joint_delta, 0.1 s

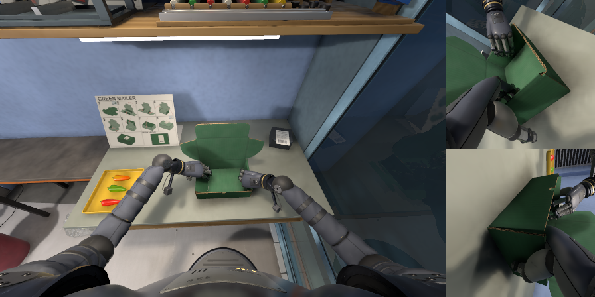R joints 7 33 -34 102 47 -39 -82, 493 -121 33, 68 -1 -73, -5 100 -6, 4, tips 16 35 124, 22 54 125, 5 54 125, -12 52 121, -28 62 109. L joints 15 25 -25 95 59 -68 -69, 488 120 42, 23 -3 -97, -8 100 -5, 78, tips 15 -2 126, 21 -93 128, 4 -97 126, -12 -94 122, -28 -95 107. Torso joints 796. Base. Head 0 50. Camera 127 0 703, 64 0 -77, 0 -100 0

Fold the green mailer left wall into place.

R499502499500506505496496t502535482i497481491m500495498r501492496l500500500 L438512521544495594446499t500500500i500497499m500501500r500500500l500500500 B500500500
